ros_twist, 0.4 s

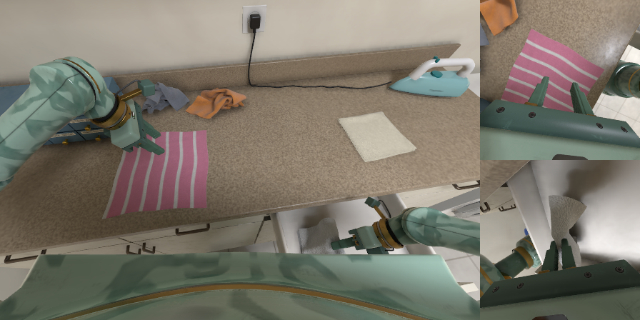R 187 -283 860, -8 56 -83, 12 -82 -56, 8. L 405 215 1066, 19 -26 -95, -93 -36 -9, 43. Base. Head 0 58. Camera 105 0 1462, 53 0 -85, 0 -100 0

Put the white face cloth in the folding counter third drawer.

right_twist: {linear: {x: 0.009, y: -0.056, z: -0.040}, angular: {x: 0.06, y: 0.00, z: 0.00}}
right_gripper: {position: 0.005}
left_twist: {linear: {x: 0.000, y: 0.000, z: 0.000}, angular: {x: 0.00, y: 0.00, z: 0.00}}
left_gripper: {position: 0.043}
cmd_vel: {linear: {x: 0.000, y: 0.000}, angular: {z: 0.000}}
head: {pan: 0.00, tilt: 0.00}
